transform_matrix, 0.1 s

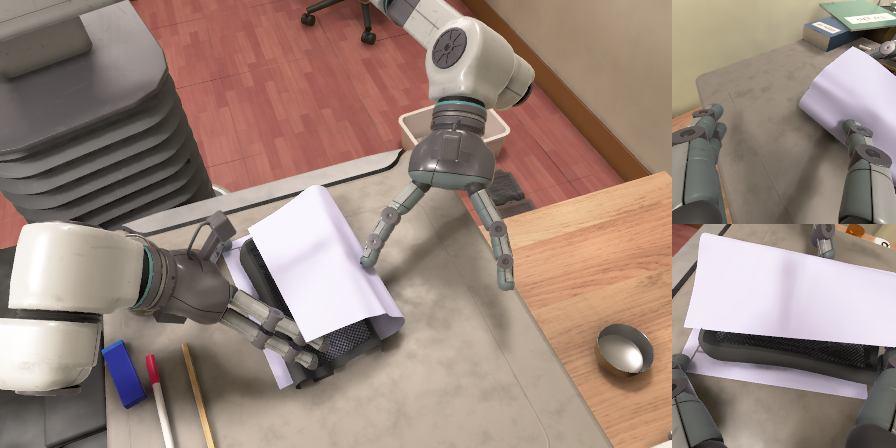R 554 118 44, 5 67 -74, 98 10 15, 126, tips 0 -102 126, 12 102 129, -12 103 129. L 644 280 84, 60 -60 -53, -74 -67 -8, 126, tips 0 75 145, 12 -74 147, -12 -74 147. Camera 875 51 571, -55 27 -79, 51 86 -7
right matrix: -0.175 0.983 0.048 0.554 0.736 0.098 0.670 0.118 0.655 0.152 -0.741 0.044; gripper: 0.126; thumb: 0.000 -0.102 0.126; index: 0.012 0.102 0.129; middle: -0.012 0.103 0.129
left matrix: 0.305 -0.738 0.602 0.644 -0.442 -0.669 -0.597 0.280 0.844 -0.083 -0.530 0.084; gripper: 0.126; thumb: 0.000 0.075 0.145; index: 0.012 -0.074 0.147; middle: -0.012 -0.074 0.147

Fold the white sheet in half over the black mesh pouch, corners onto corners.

right matrix: -0.159 0.984 0.081 0.555 0.742 0.065 0.667 0.114 0.651 0.166 -0.741 0.041; thumb: 0.000 -0.101 0.126; middle: -0.012 0.102 0.129
left matrix: 0.305 -0.738 0.602 0.645 -0.442 -0.670 -0.597 0.275 0.844 -0.084 -0.530 0.085; thumb: 0.000 0.076 0.146; middle: -0.012 -0.073 0.147
